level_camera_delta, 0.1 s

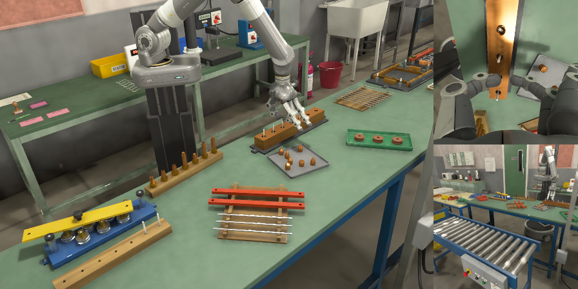R 220 692 1374, -1 100 2, 64 2 -77, 16, tips 0 -21 158, 30 122 160, 0 18 160, -30 124 157. Base. Camera 801, -4 50 87, 100 9 0

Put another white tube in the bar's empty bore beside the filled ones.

R464500459499500500498t500501500i500504496m500499500r500501500 B500500500
